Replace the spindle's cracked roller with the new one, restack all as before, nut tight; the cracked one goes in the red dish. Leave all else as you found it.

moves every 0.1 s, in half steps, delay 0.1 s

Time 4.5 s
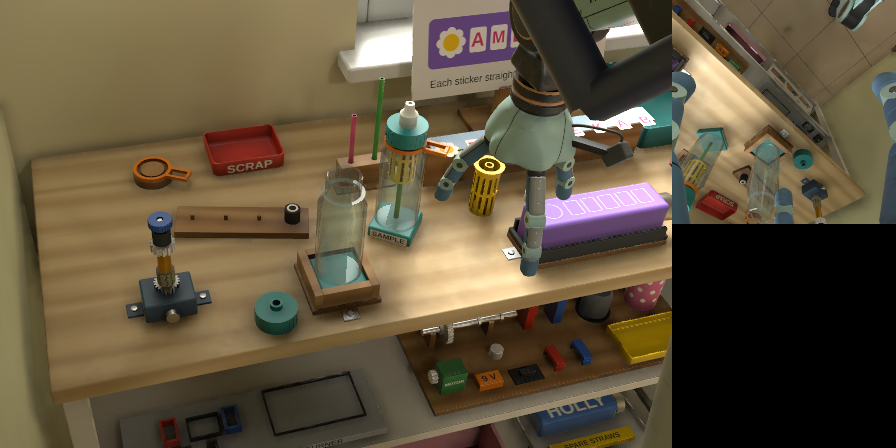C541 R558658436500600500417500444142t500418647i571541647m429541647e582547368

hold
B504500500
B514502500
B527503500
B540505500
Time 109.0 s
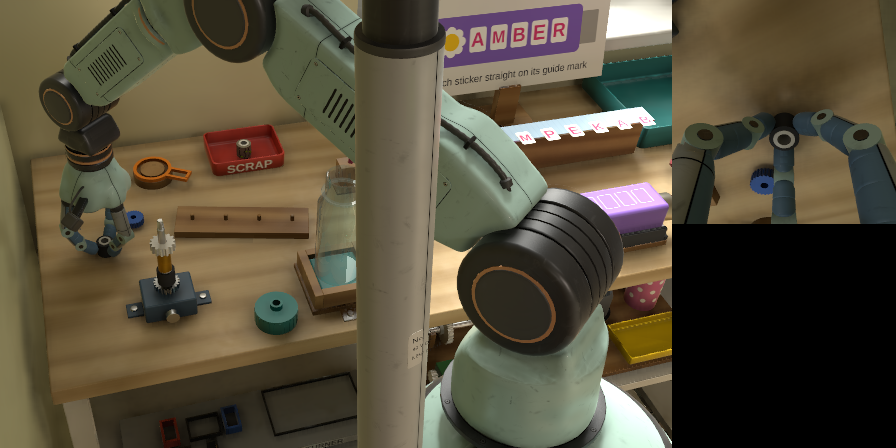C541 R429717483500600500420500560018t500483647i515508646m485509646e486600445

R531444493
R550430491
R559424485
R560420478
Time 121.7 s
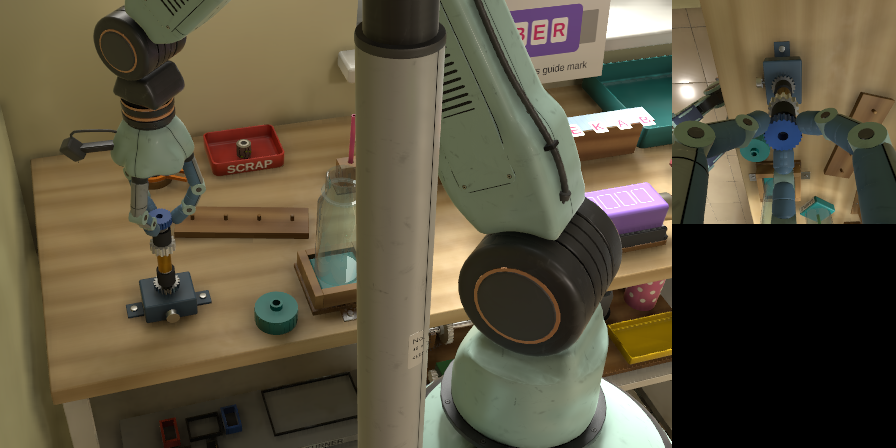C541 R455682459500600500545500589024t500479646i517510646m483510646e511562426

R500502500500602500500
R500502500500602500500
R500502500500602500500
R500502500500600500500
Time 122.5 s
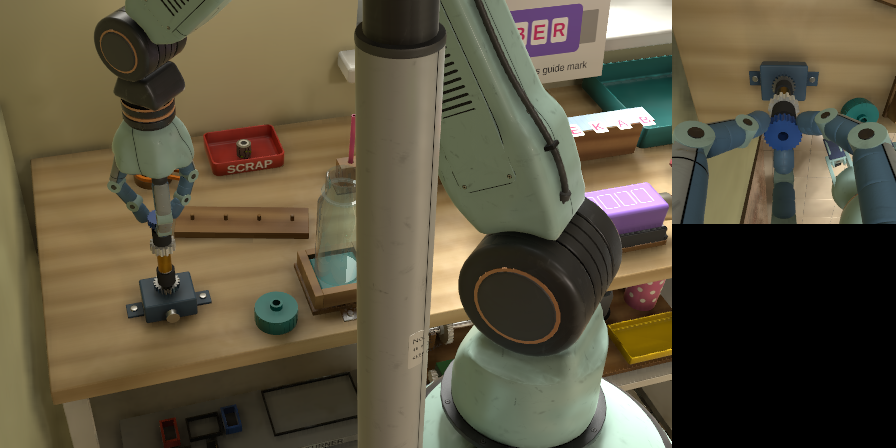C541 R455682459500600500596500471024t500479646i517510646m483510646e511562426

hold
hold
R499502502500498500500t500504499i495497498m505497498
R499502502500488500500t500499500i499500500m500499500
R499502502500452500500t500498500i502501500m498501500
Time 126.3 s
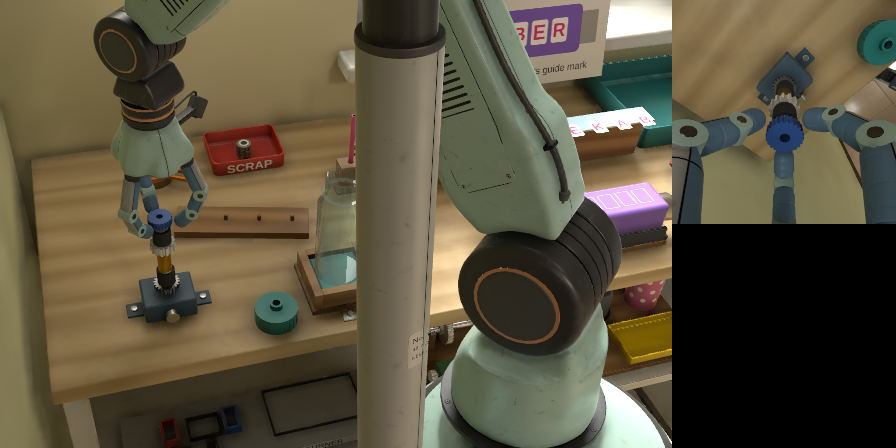C541 R455683459500600500551500414035t500475646i522513646m478513647e511562426

Rm504498500
Rt500504500i496498500m504497500
Ri499499500m501500500
Rt500501501i501500500
Rt500502499i496498498m505497498
Rt500505497i491495496m510494495
Rt500508496i488493495m512493494
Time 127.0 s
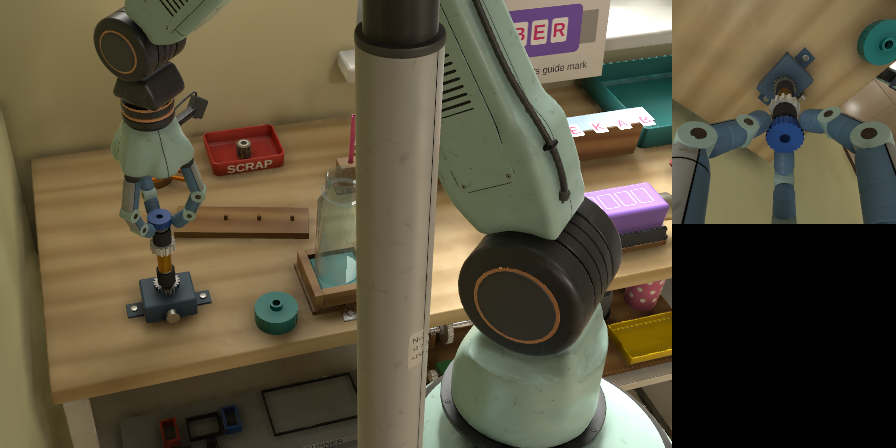C541 R455683459500600500550500414027t500480647i519511646m481511647e511562426

hold
R500500500500512500500
R500500500500534500500
R500500500500562500500i490495495
R500500500500588500500
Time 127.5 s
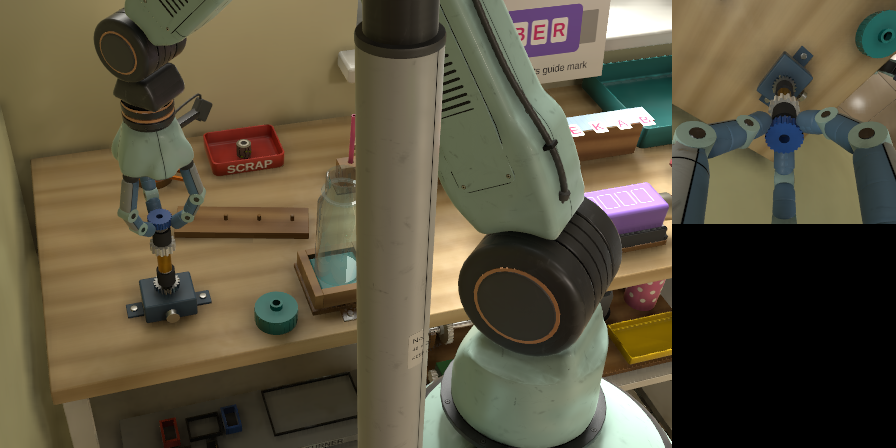C541 R455683459500600500534500406024t500480646i518509646m483511646e511562426

R500500500500604500500
R500500500500608500500
R500500500500608500500
R500500500500610500500
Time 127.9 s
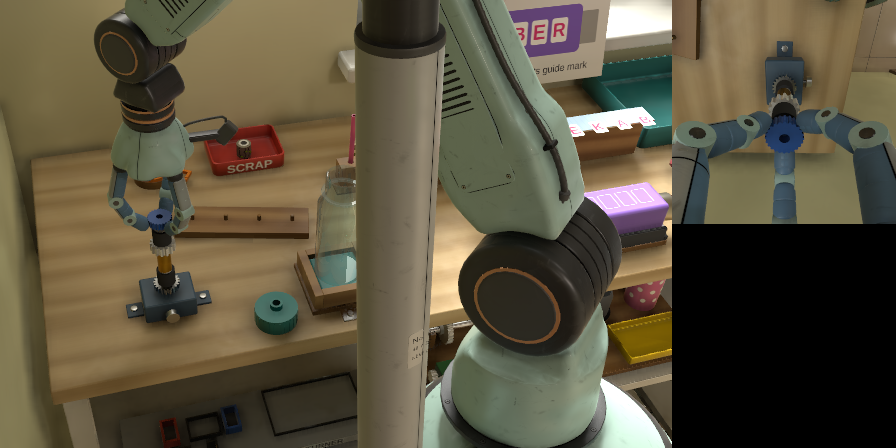C541 R455683459500600500469500405024t500480646i518509646m483511646e511562426

R500500500500610500500
R500500500500610500500i489497496m509493496
R500500500499610502500
R500500500499608502500
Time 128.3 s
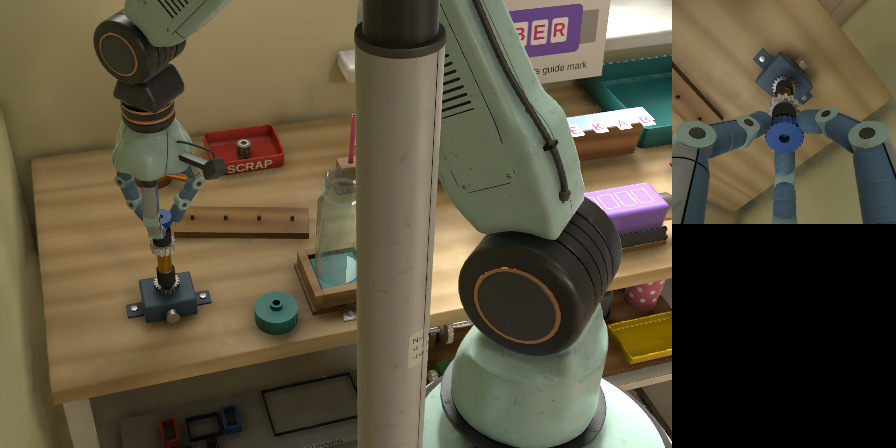C541 R455683459500600500409500458024t500480646i518509646m483511646e511562426

R500500500500608500500
R499500502500610500500
R499500502499610502500
R500500500499610502500
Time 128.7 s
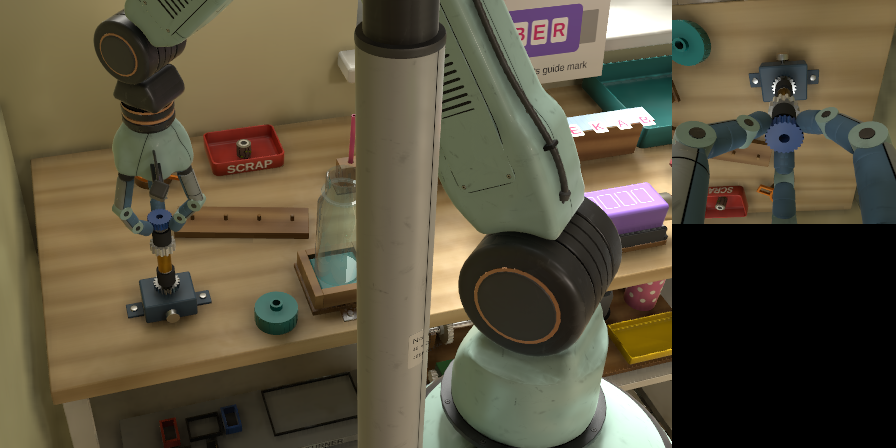C541 R455683459500600500412500547024t500480646i518510646m483510646e511562426

R500500500500610500500
R499500502498610499500
R499500502499610502500
R500500500500608500500
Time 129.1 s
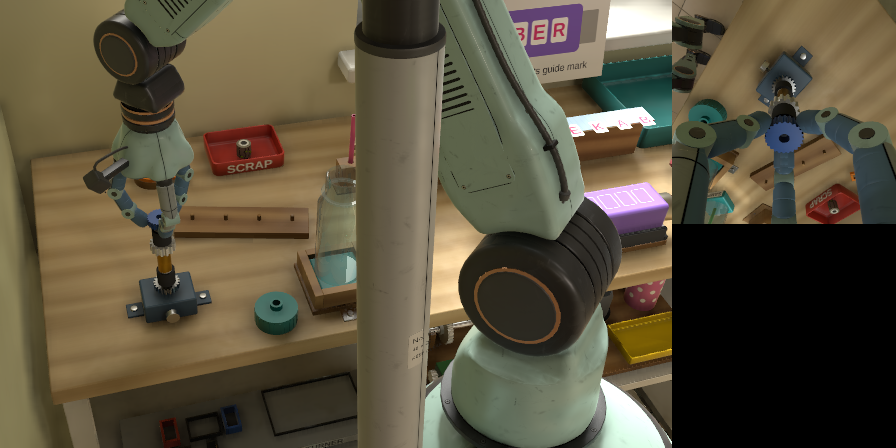C541 R455683459500600500475500597024t500480646i518510646m483510646e511562426

R502500501500608500500
R500500503500610500500
R500500500500610500500
R500500500500610500500
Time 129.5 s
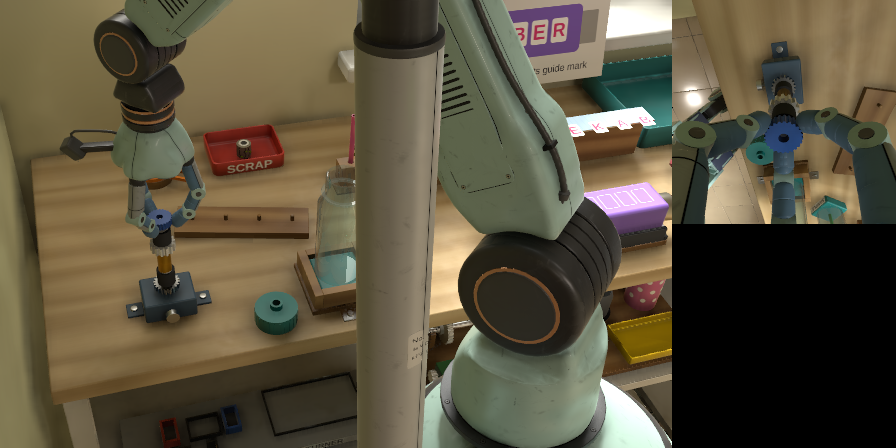C541 R455683459500600500544500590024t500480646i518510646m482510646e511562426

R500500500500610500500
R500500500500608500500
R502500501500608500500
R502500501500610500500
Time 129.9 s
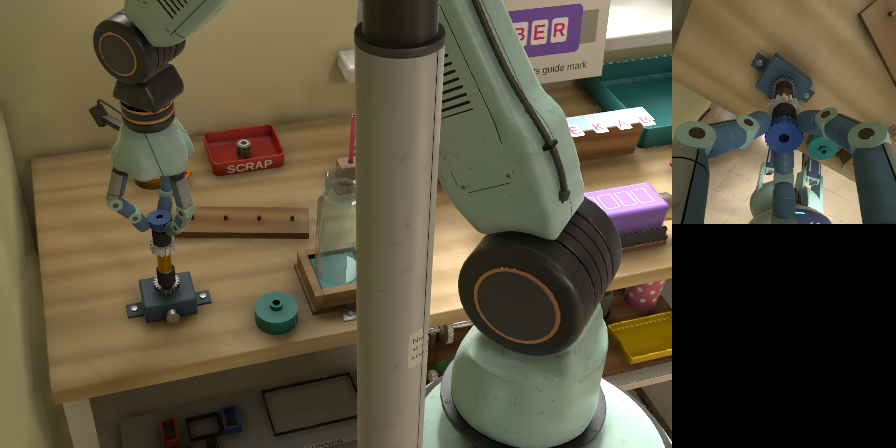C541 R455683459500600500596500529024t500480646i518510646m482510646e511562426

R500500500500586500500
R500500500500540500500
hold
R500500500500502500500
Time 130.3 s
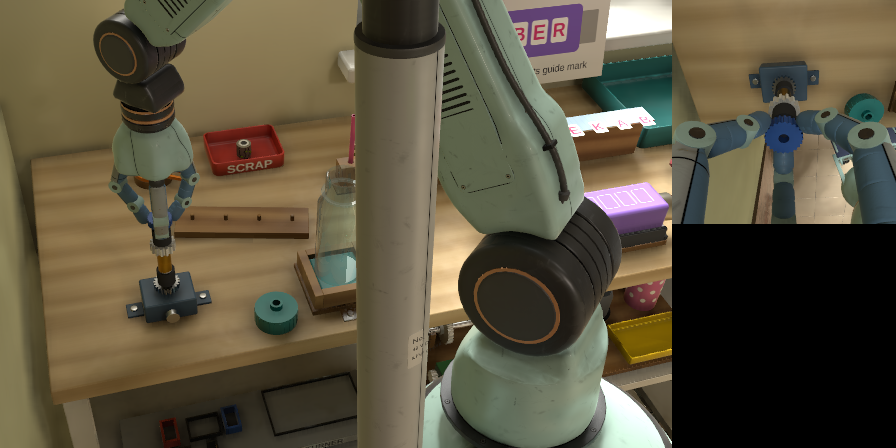C541 R455683459500600500595500470024t500480646i517510646m482510646e511562426

hold
hold
R500500500500498500500t500504499i495498498m505496498
R500500500500488500500t500501500i499500500m501500500
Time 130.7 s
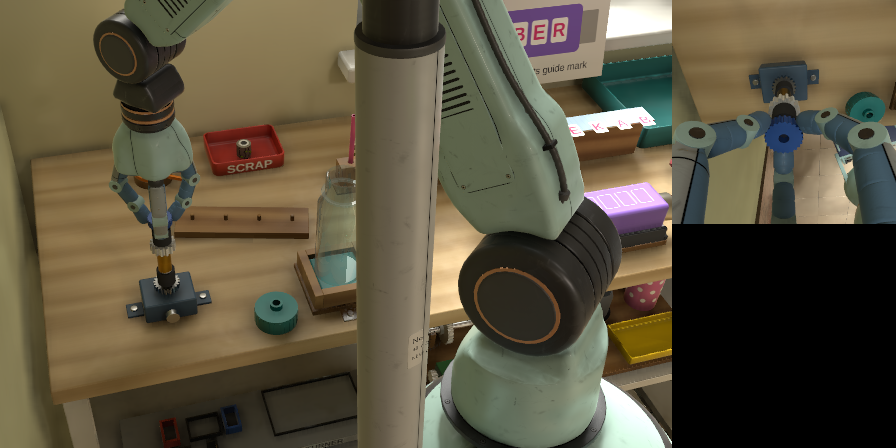C541 R455683459500600500595500470024t500480646i518510646m482510646e511562426

R500500500500452500500t500498500i502501500m498501500
R500500500502416501500t500496500i503502500m497502500
R500500500502398501500
R502500501500396500500i502501500
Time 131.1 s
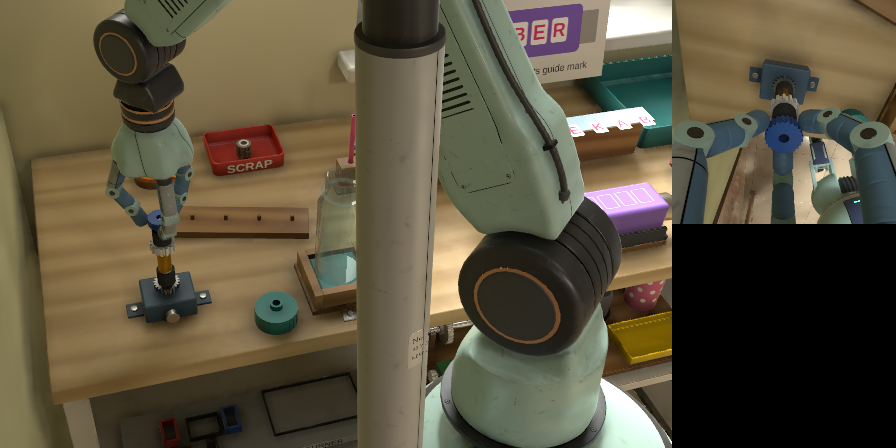C541 R455683459500600500600500503029t500478646i519511646m480510647e511562426

R502500501500396500500i502501500m498502500
R500500500500394500500t500499500
R500500500500394500500
R500500500501394498500t500499500
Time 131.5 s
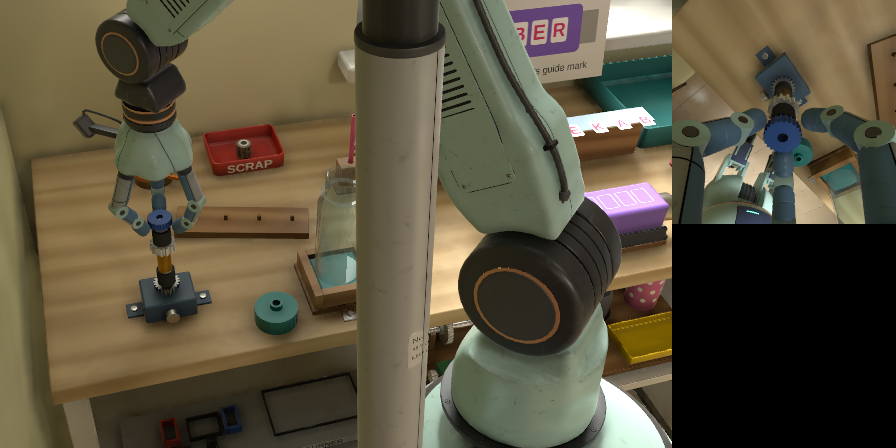C541 R455683459500600500568500573034t500475646i522512646m478512647e511562426

R500500500501396498500
R498500499500396500500
R500500500500394500500
R500500500500394500500
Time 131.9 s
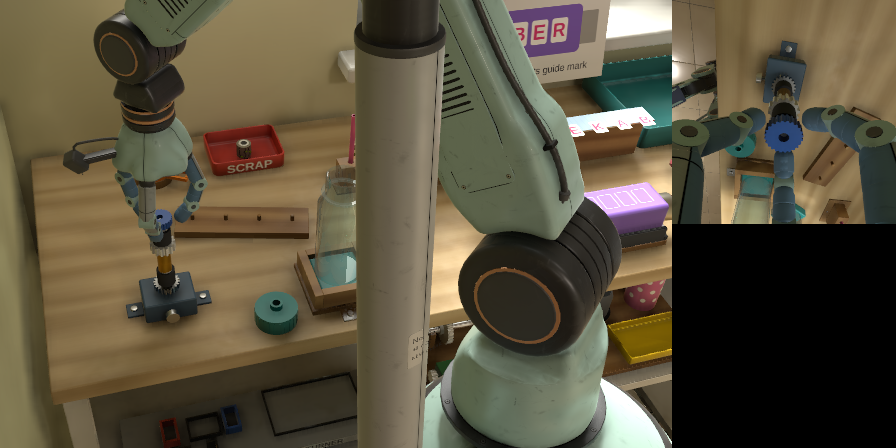C541 R455683459500600500496500600035t500474646i522513646m477513647e511562426

R500500500500394500500
R500500500500396500500
R500500500500396500500
R500500500500394500500
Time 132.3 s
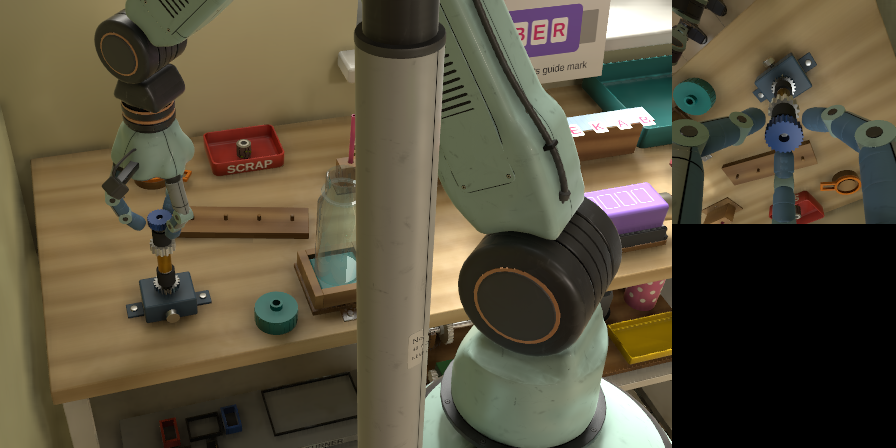C541 R455683459500600500420500560035t500474646i522513646m477513647e511562426

R500500500500396500500
R500500500501394498500
R500500500501394498500
R500500500500396500500
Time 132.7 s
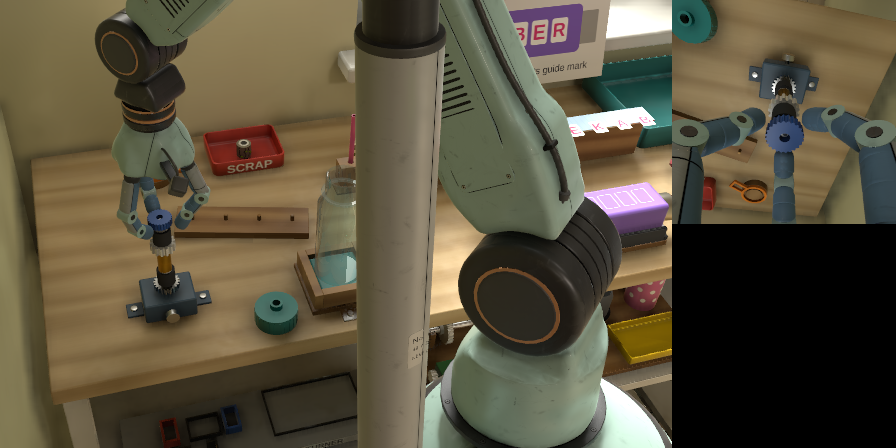C541 R455683459500600500400500495035t500474646i522513646m477513647e511562426

R500500500500396500500
R500500500502394501500
R500500500502394501500
R500500500500394500500
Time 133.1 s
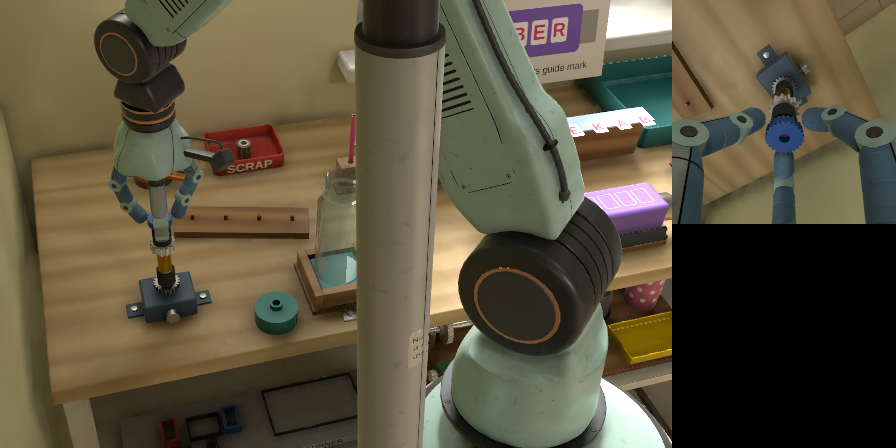C541 R455683459500600500433500426035t500474646i522513646m477513647e511562426

R500500500501394498500
R500500500501396498500
R500500500500396500500
R500500500500402500500
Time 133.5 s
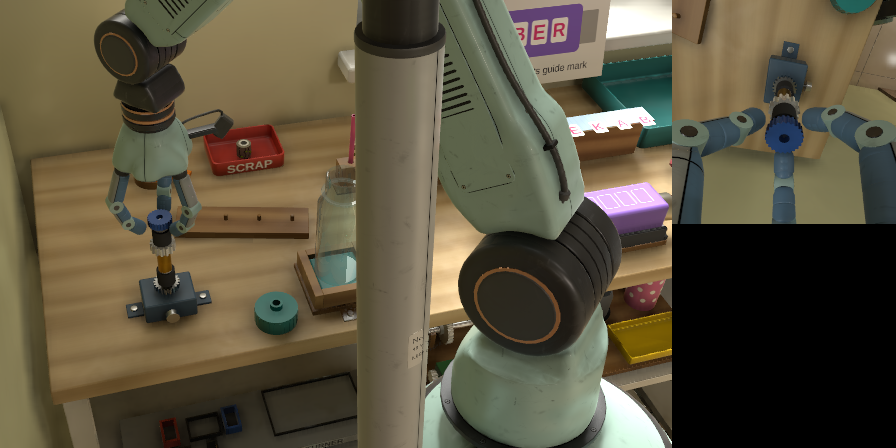C541 R455683459500600500506500400035t500474646i522513646m477513647e511562426

R500500500500438500500
R500500500500478500500
hold
hold
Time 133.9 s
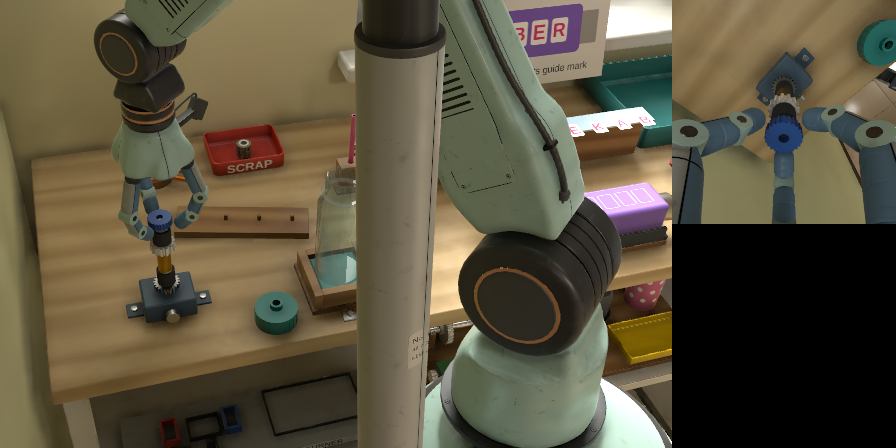C541 R455683459500600500551500414035t500474646i522513646m477513647e511562426

Rt500505500i496498500m505497500
hold
hold
Rt500505500i496498500m505497500
Rt500499500i496498500m501500499
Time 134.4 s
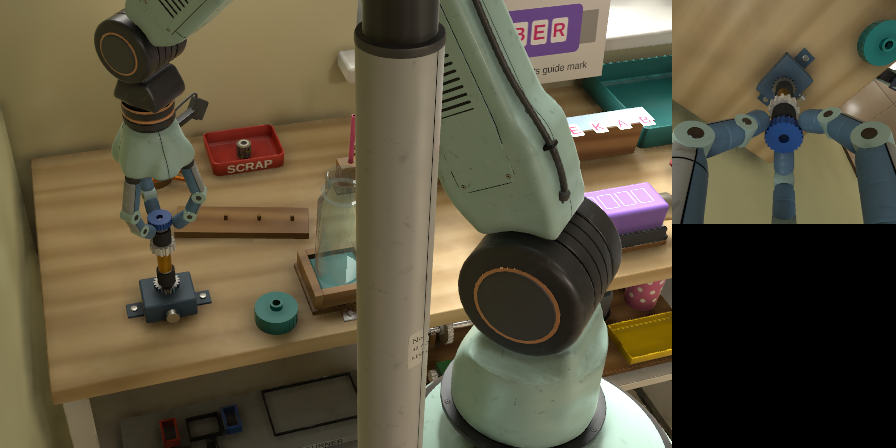C541 R455683459500600500551500414027t500479647i519511647m481511647e511562426

Rt500501499i499499499m503498498
Rt500504498i495497497m507496496
Rt500507497i493496496m509494496
R499500502500512500500
R499500502500534500500
R500498500500562500500
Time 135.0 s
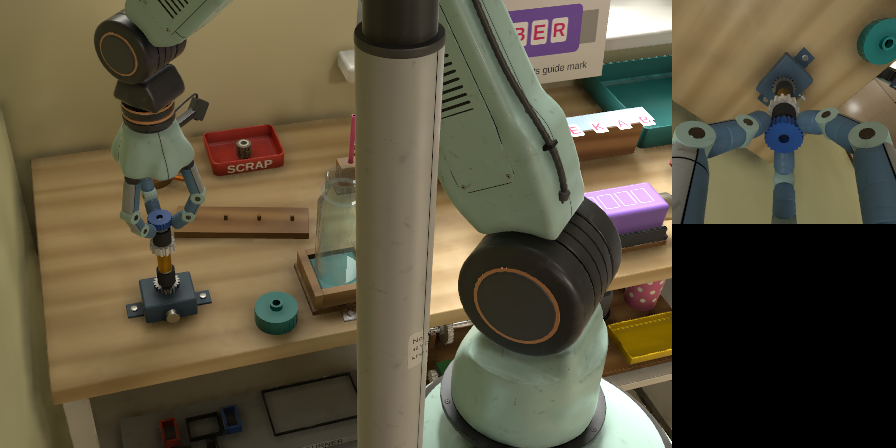C541 R455683459500600500545500410025t500480646i518510646m482511646e511562426

R500498500500588500500
R500500500500604500500
R500500500500610500500
R500500500500610500500t500507498i491496496m509493496
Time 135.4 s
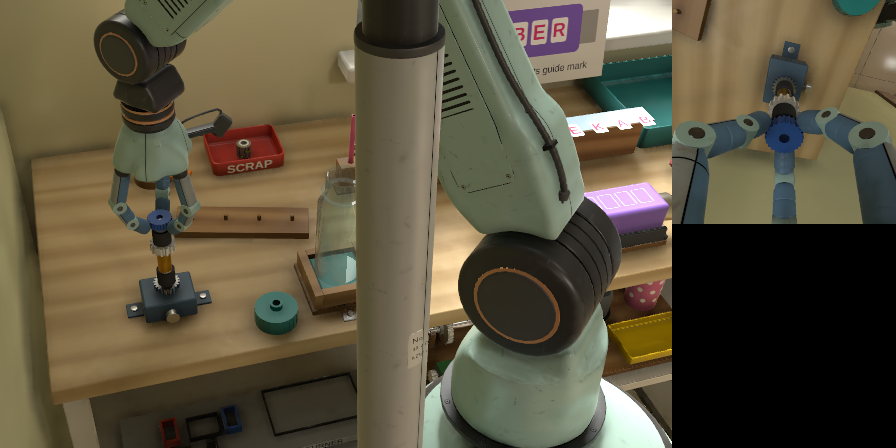C541 R455683459500600500489500401025t500480646i518510646m482511646e511562426

R500500503500610500500t500508497i490495495m510493495
R500500503499608502500i489495495m511492495
R500500500499608502500
R500498500500608500500m510492495
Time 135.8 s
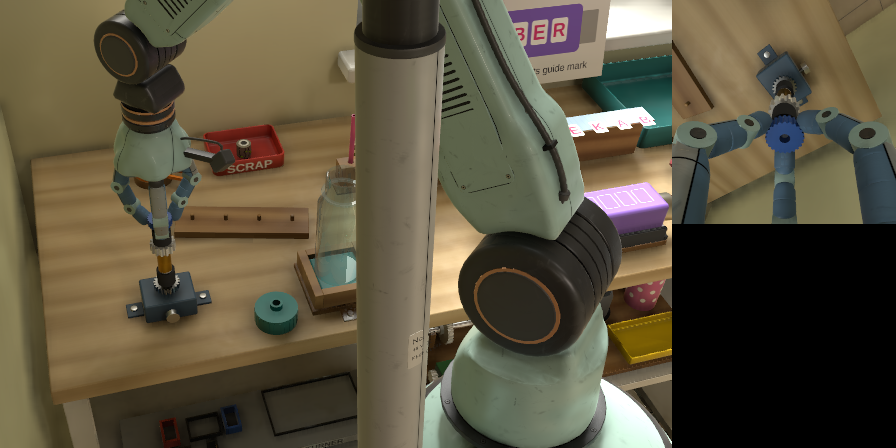C541 R455683459500600500414500449024t500480646i518510646m483511646e511562426

R500500500500610500500
R499500502500610500500
R499500502499610502500
R500500500499610502500
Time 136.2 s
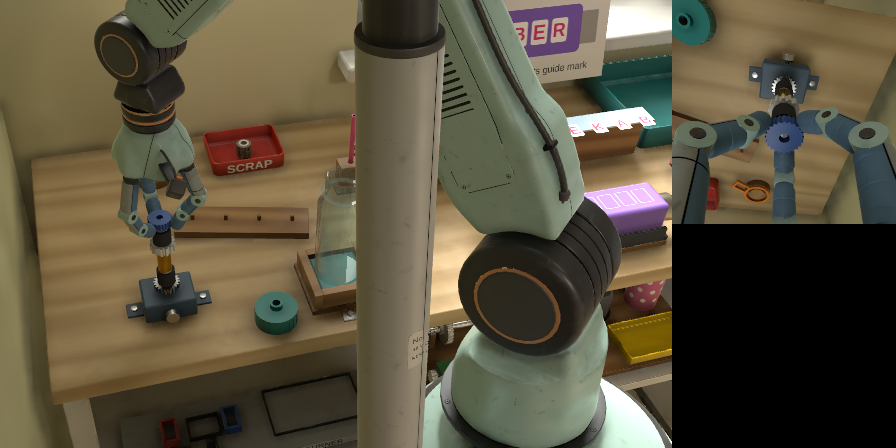C541 R455683459500600501404500527024t500480646i518510646m483510647e511562426

R502500501500610500500
R500500500498610499500
R500500500499610502500
R500500503499610502500
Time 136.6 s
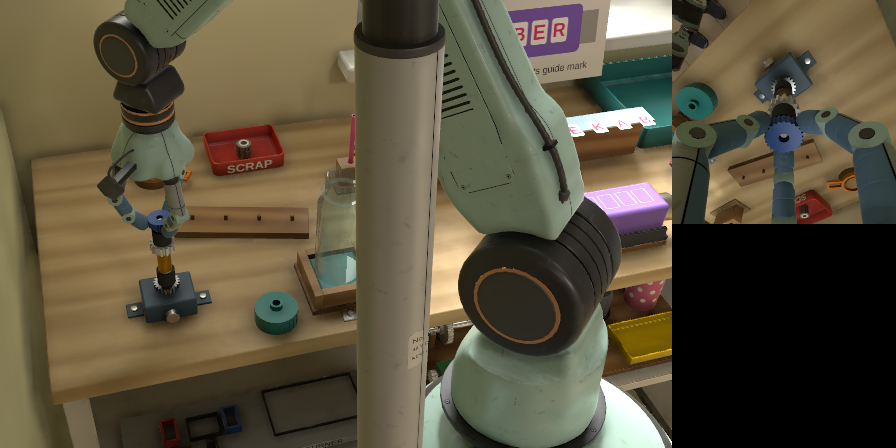C541 R455683459500600500455500589024t500480646i518510646m483510647e511562426

R500500500500610500500
R500500500500610500500
R500500500500608500500
R500500500500608500500
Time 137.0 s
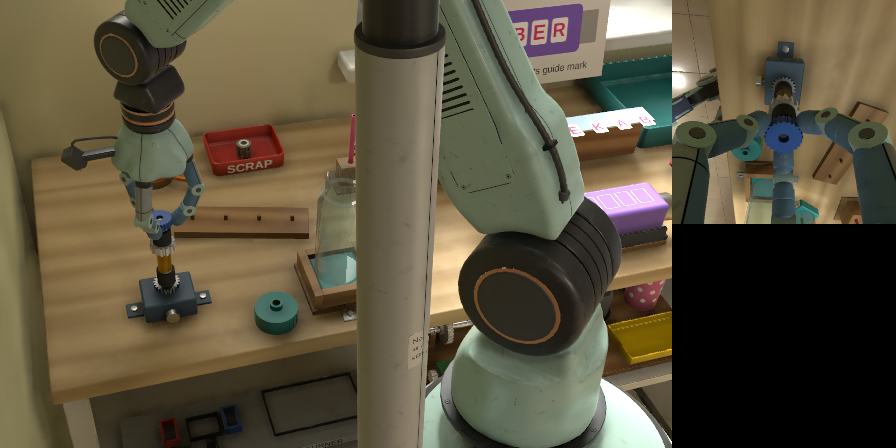C541 R455683459500600500535500594024t500479646i517510646m483509647e511562426

R500500500500610500500
R500500500500610500500
R499500502500610500500
R499500502500610500500
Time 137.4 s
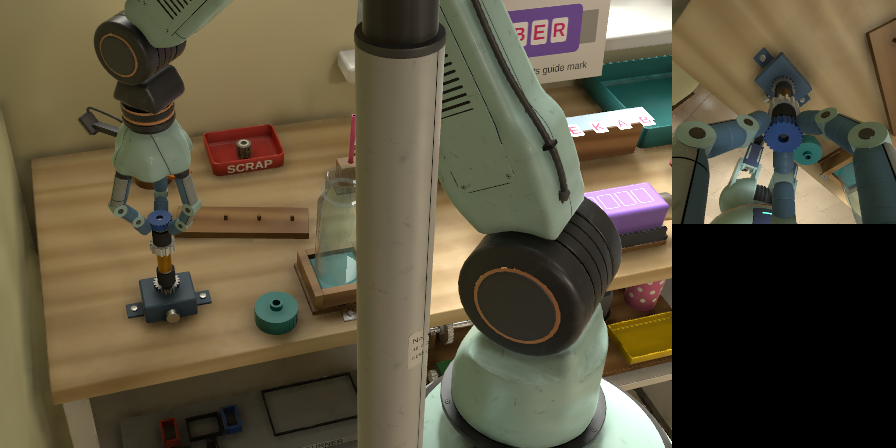C541 R455683459500600500592500539024t500480646i517510646m482509647e510562426

R500500500500610500500
R500500500500584500500
R500500500500540500500
Rt500507497i492496497m509495496
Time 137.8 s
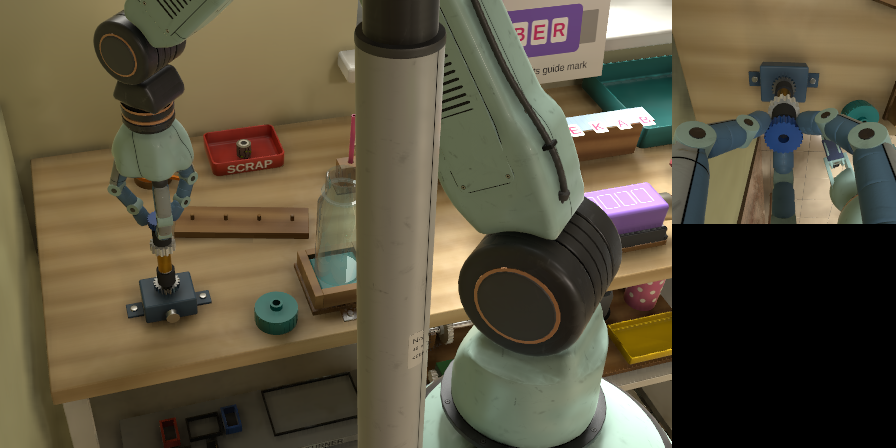C541 R455684459500600500597500475024t500480646i517510646m482510647e510562426

R499500502502502501500t500506498i494497498m507496497
hold
R500500500500500500500i494496497
R502500501500498500500t500503499i497498498m504497498
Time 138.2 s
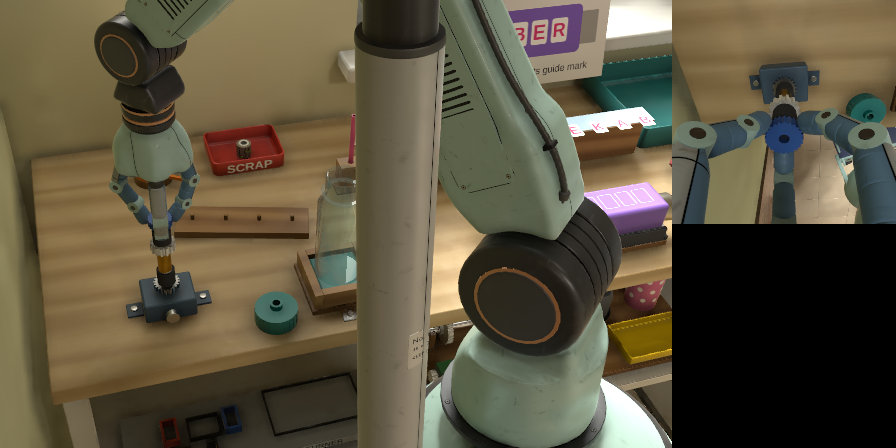C541 R455683459500600500595500470025t500480646i518510646m482510647e511562426

R502500501500496500500t500500499i499500500m500499500
R500498500500474500500t500498500i502501500m498501500
R500500500500434500500t500496500i504502500m497502500
R500500500500404500500
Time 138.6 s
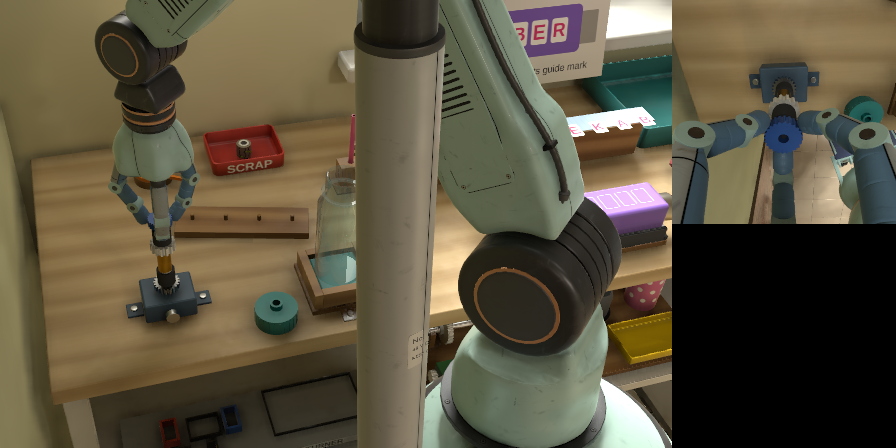C541 R455683459500600500599500485028t500478646i518511646m480510647e511562426

R500500500500394500500m497502500
R500500500500394500500
R500500500501396498500t500499500m499501500
R500500500501394498500i501501501
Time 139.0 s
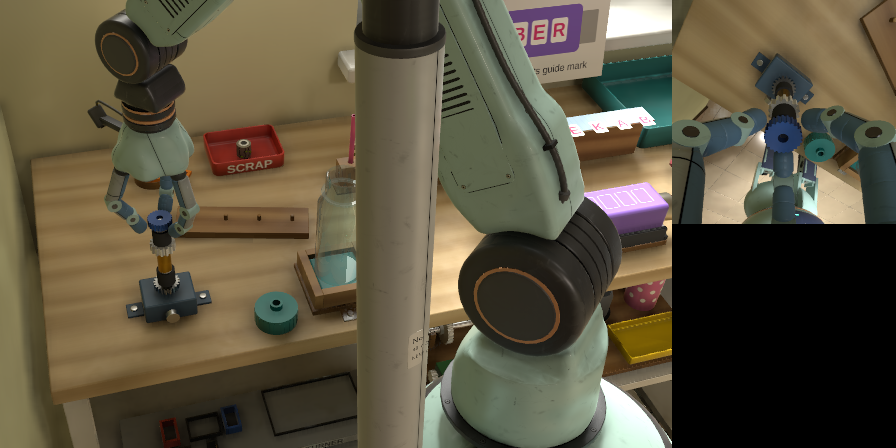C541 R455683459500600500581500559034t500475647i521512646m477513647e511562426

R500500500500396500500t500499500
R500500500500396500500
R500500500500394500500
R500500500500394500500
